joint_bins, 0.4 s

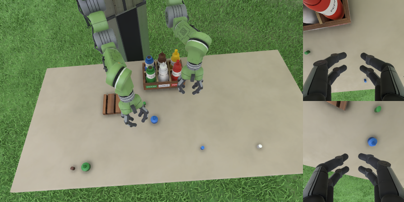R joints 12 -18 48 84 140 123 41, 495 -278 893, 26 -2 -97, 9 100 1, 23, tips 18 -20 147, 18 20 146, -18 20 147, -18 -20 147. L joints -23 0 36 77 133 133 24, 502 12 889, 11 -9 -99, 65 76 1, 33, tips 18 25 146, 18 -25 146, -18 -25 147, -18 25 147. Torso joints 746. Base. Camera 789 -350 1595, -42 22 -88, 55 83 -5

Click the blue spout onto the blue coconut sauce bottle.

165 147 111 119 135 106 159 48 128 128 128 128 128 128 128 128 128 128 128 128 91 165 98 99 149 92 156 68 128 128 128 128 128 128 128 128 128 128 128 128 128 128 128 128
